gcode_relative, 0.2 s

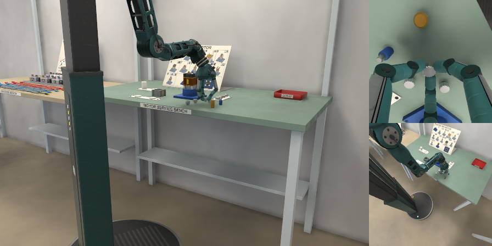R 457 97 885, -1 0 -100, -77 64 1, 16, tips 0 -18 151, 12 7 151, -14 8 151. Base. Camera -300 -1185 1166, 43 86 -26, 89 -45 0

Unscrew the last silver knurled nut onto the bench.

G91 G1 X0.1 Y-0.5 Z-10.3 A-0.1 B-0.2 C-0.9 S0.8
M100 (thumb) 0.0 -2.4 1.7
M100 (index) 2.8 0.7 2.1
M100 (middle) -2.5 2.5 2.8
